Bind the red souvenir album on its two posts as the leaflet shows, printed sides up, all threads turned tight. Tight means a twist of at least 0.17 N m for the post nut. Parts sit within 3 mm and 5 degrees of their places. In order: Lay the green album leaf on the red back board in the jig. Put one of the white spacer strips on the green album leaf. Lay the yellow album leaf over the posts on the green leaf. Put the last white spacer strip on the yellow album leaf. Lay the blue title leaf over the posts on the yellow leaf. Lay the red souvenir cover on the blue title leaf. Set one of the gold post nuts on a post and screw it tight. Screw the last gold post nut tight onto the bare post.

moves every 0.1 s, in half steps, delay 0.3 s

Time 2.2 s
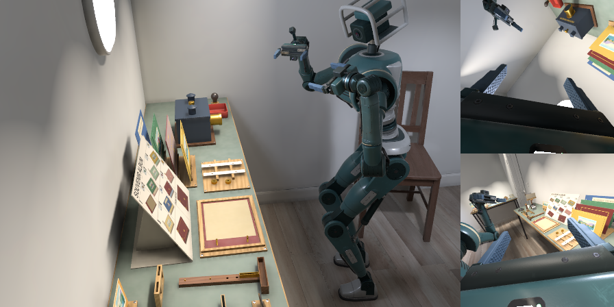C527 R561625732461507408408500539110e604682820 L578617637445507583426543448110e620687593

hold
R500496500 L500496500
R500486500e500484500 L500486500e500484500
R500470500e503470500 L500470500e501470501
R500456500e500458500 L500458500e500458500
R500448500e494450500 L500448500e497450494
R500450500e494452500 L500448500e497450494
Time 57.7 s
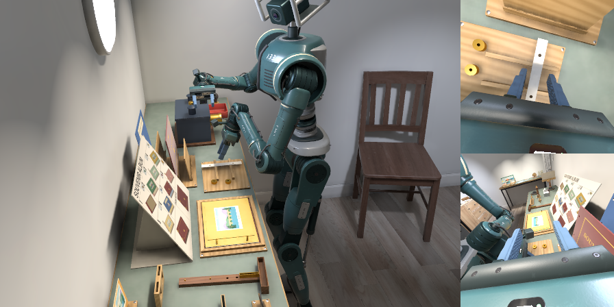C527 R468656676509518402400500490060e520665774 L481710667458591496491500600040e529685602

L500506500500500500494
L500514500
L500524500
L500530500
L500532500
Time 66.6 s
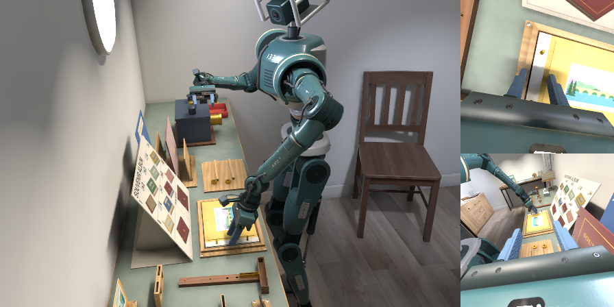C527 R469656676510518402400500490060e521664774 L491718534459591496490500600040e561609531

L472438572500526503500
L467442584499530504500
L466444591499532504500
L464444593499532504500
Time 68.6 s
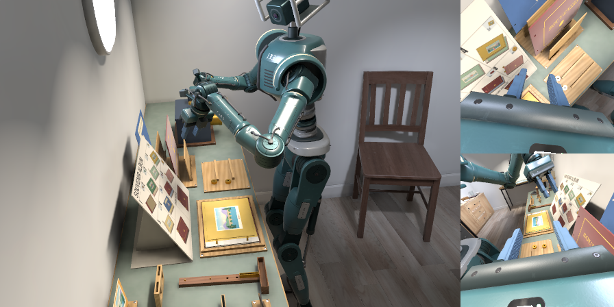C527 R469656676509518402400500490060e520665774 L454661616464586535580510559040e521646548

L403494552499528504500
L403494552499528504500
L404494551500528506500
L409498546500526506500
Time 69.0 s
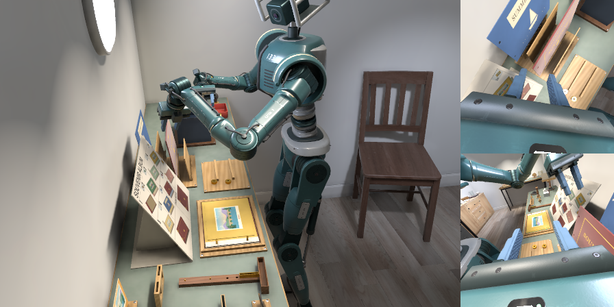C527 R469656676509518402400500490060e520665774 L434659628470586541591513540040e503645562

L416506542501522504500
L433516537501518504500
L454530527500512503500
L473540515
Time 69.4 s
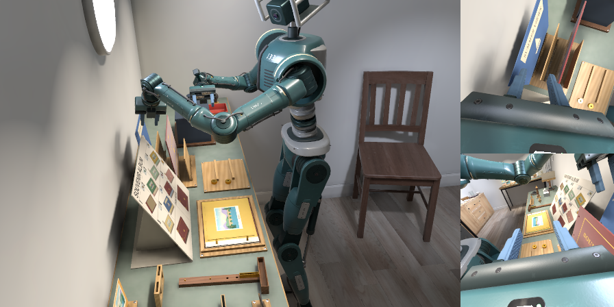C527 R469656676509518402400500490060e520665774 L414657639477586546597515519040e489637580

L487546507500500503500
L496540504
L500528503
L499514501
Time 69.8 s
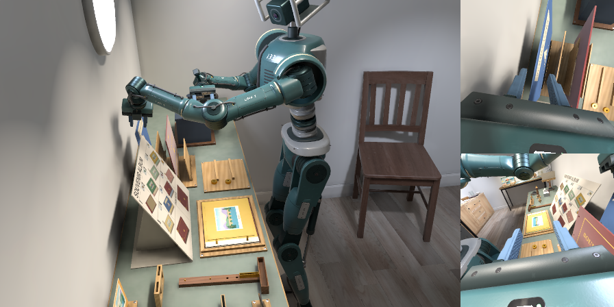C527 R469656676510518402400500490060e520665774 L404663646481586548598516509040e483633593

L500508500
hold
L500500500
hold
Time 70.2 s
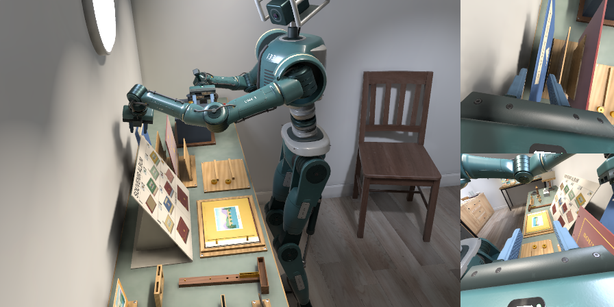C527 R469656676510518402400500490060e520665774 L403669646480585548598518509040e484636594

R500500500500500500515 L500500500500500497460
L503500500
L506500500500500494500
L508500500502500490500
L511498503502500484500
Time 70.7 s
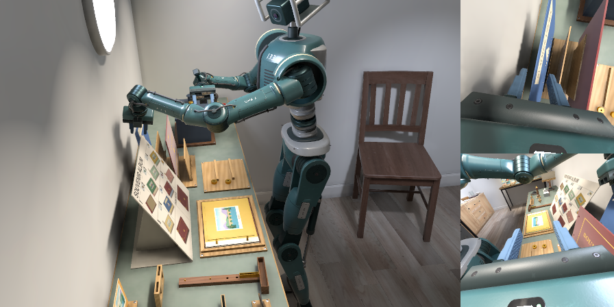C527 R469656676510518402400500490062e520665774 L403669646481585548598517510035e484635594

L513500502500500483500
L511500500500500486500
L506500500502500490500
L501498499501500496500
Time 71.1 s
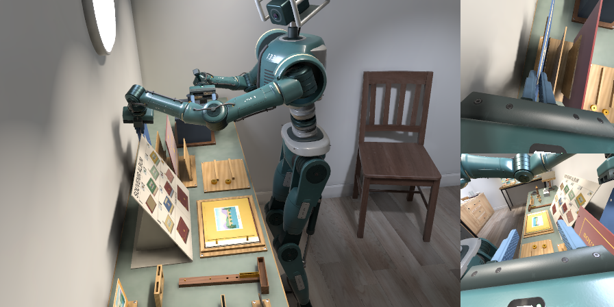C527 R469656676510518402400500490075e520665774 L406669647487586549599509510006e483634596

L500490500500500500500
L500474500
L499456499
L500438494
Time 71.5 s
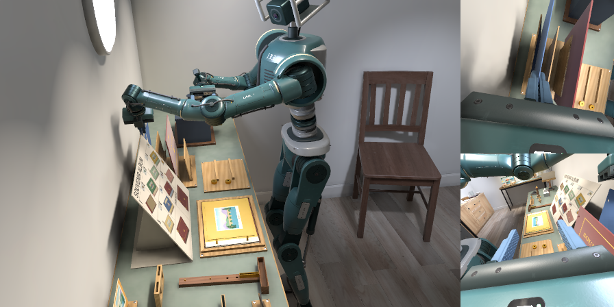C527 R469656676510518402400500490075e520665774 L408669647496587550600499509001e482631599

L502420490
L503410483
L505402479
L509402475
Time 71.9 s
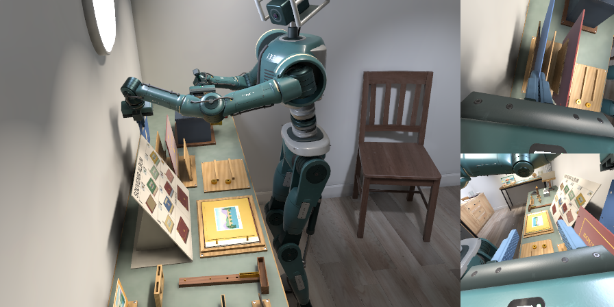C527 R469656676510518402400500490075e520665774 L408660646496587550600500509001e481628598

L519410473e500454475
L535428470e505478459
L554450467e517514439
L574474462e523538425
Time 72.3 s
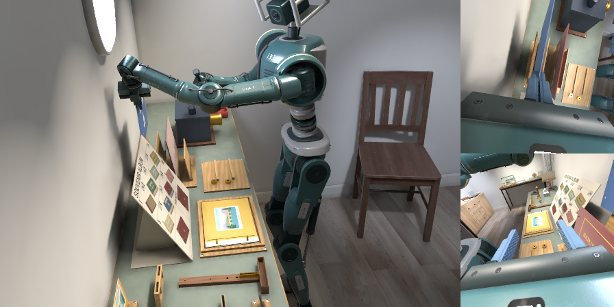C527 R469656676510518402400500490075e520665774 L409640642495587550600500510001e480618596

L590494458e536538407
L598502458e550522393
L605508460499502499500e556522402
L604510461e557524418
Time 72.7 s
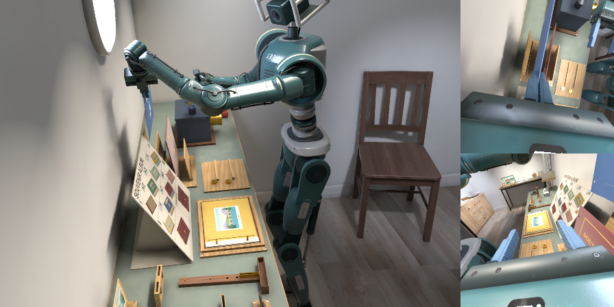C527 R469656676510518402400500490075e520665774 L420629635495587550600500510001e483619584

L601512467e564514419
L602516474e568508423
L604522484
R500500500 L599526493
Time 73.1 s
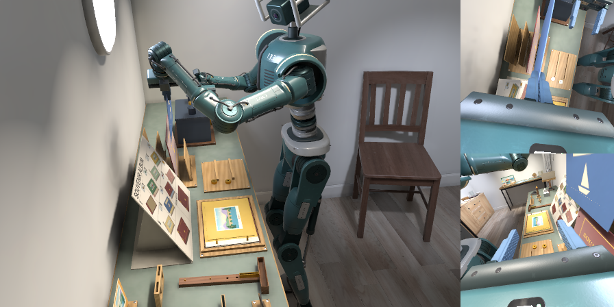C527 R469656676510518402400500490075e520665774 L441629626495587549600501510001e495624563

L586528500
L569524503
L547516502
L527510502
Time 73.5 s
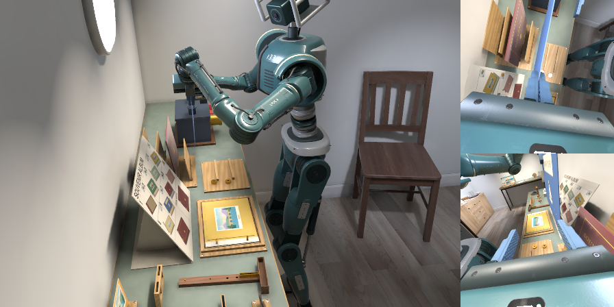C527 R469656676510518402400500490075e520665774 L463633622495587549600501510001e508627549

hold
hold
hold
hold
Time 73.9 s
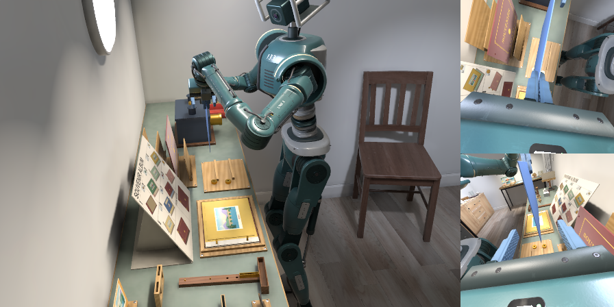C527 R469656676510518402400500490075e520665774 L474637623495587550600500509001e515629545

R502500487500500500460
R503502469500500500460
R505502448500500500460
R505502436500500500460
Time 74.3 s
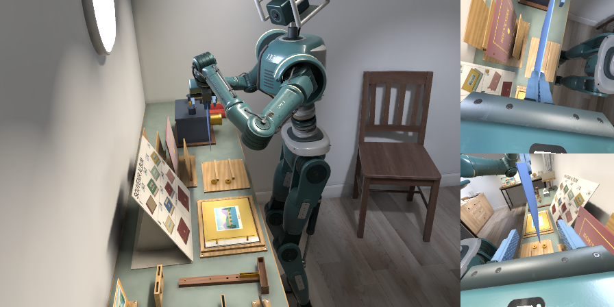C527 R469656676510518402400500490075e520665774 L474637623495587550600500509001e516629544

R505502445499502501460
R504502460500502500460
R503502480500500500463
hold
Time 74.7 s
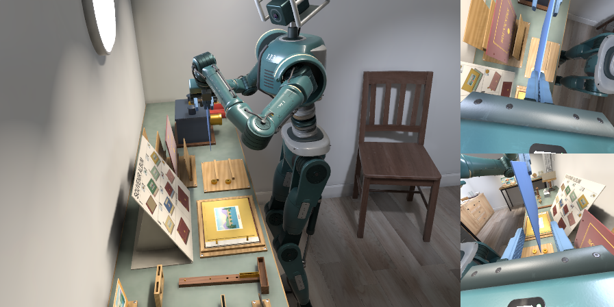C527 R470656666510517402400500490046e516668769 L474637623495587550600500509001e516629544

hold
hold
L503500500500500497527
L503500500
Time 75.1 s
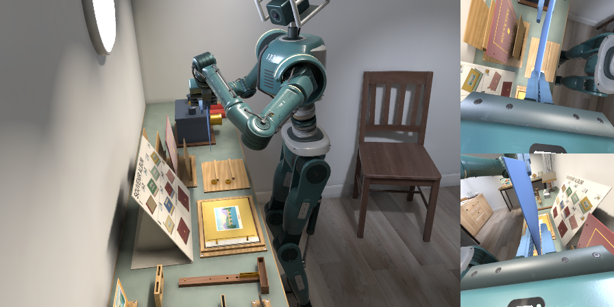C527 R470656660509517402400500490010e515669766 L474637623495587550600500509001e516629544

L500500500500502500500
L500500500
hold
hold
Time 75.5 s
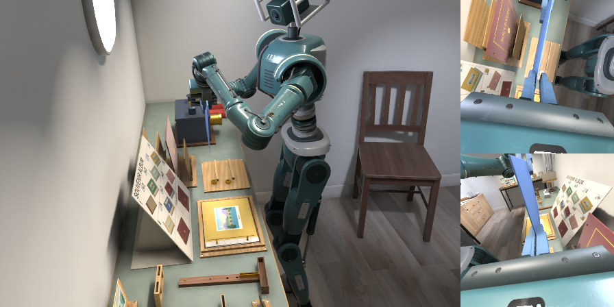C527 R470656660509517402400500490001e515669766 L474637623495587550599499510015e516629544

hold
R500506497 L500496494
R500514494 L502492484
R502532484500500497500 L503486466
R503548475500500494500 L508486448496500499500
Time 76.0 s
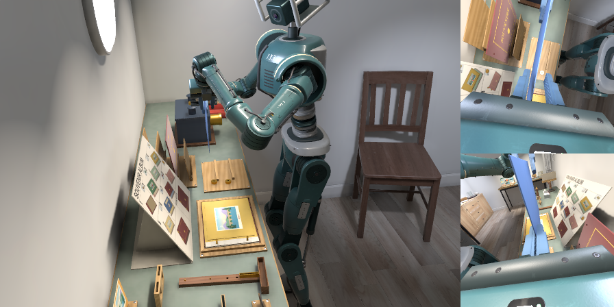C527 R470657660509517402400500491001e515669766 L474637623495587550600500509028e516629544

R508556465502502487500 L511498428490500498500
R511556459505502482500 L513514413483500500500
R512544455506504475500 L517534406477500497500
R515532452508504468500 L519548404473500498500
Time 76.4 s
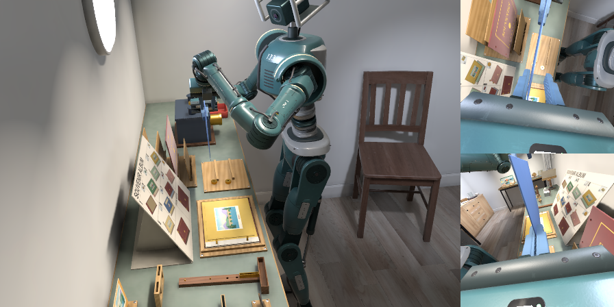C527 R471664656510517402400503491001e516671764 L475635614496588548600500509028e520627542

R515526452506504463500 L520558403472500497500
R518524452508504462500 L520558403472500497500
R518524452508504462500 L520558403470500498500
R515524452508504462500 L520558403470500498500
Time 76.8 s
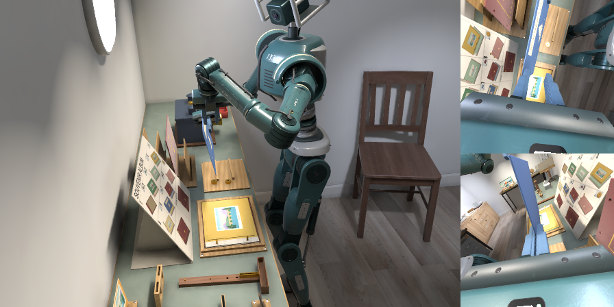C527 R474673646511520403403524494001e515675758 L479643594497595532600500510028e532624536

R515524452508504462500 L520556403472500497500
R516522454508506462500 L519556404472500497500
R518522452508506465500 L517556411473500498500
R518524452508504465500 L514556422475500500500
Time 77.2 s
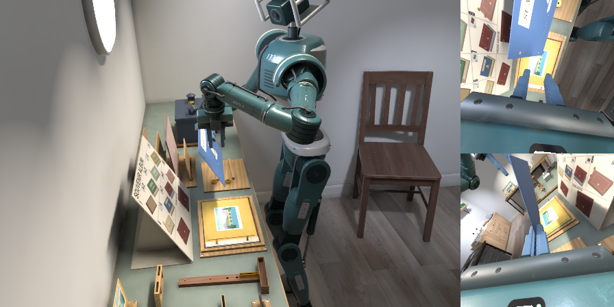C527 R477679636514522404414551499001e512677751 L483655573499599512600500510028e546620532

R518524452508504462500 L511556442479500498500
R516524454508504462500e502512456 L508556462483500500500
R518524452508504462500 L502556476486500500500
R518522452506504463500 L502556484487500498500
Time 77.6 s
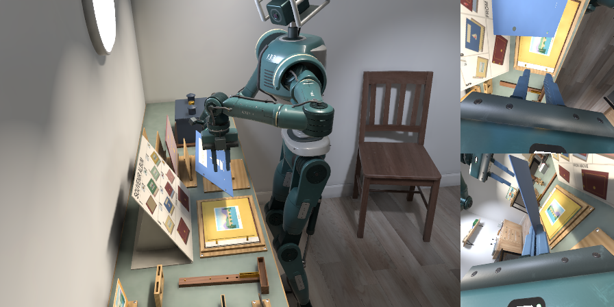C527 R481684626517524404431572505001e510678743 L487668554501600493600500510028e556615531

R515522452506504463500 L500556489489500500500
R515522452508504462500 L500556489489498500500
R518522452509506463500 L500556489489498500500
R518524452508506465500 L500556489489500500500
